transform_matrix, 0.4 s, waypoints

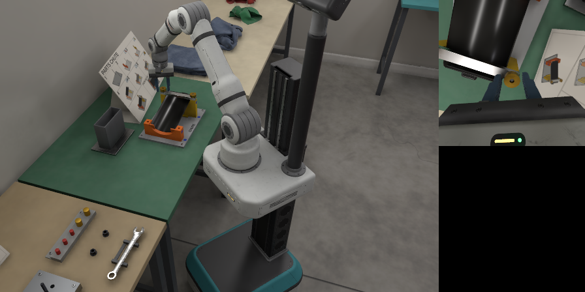R 98 -580 139, 0 0 -100, 91 -42 0, 39. Base. Camera 688 864 1134, -40 -64 -66, -85 53 0
matrix: 0.425 0.905 0.003 0.098 0.905 -0.425 0.000 -0.580 0.001 0.002 -1.000 0.139; gripper: 0.039
base: 0.000 0.000 0.000

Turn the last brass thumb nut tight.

matrix: 0.215 0.977 0.003 0.098 0.977 -0.215 0.000 -0.581 0.000 0.003 -1.000 0.140; gripper: 0.000
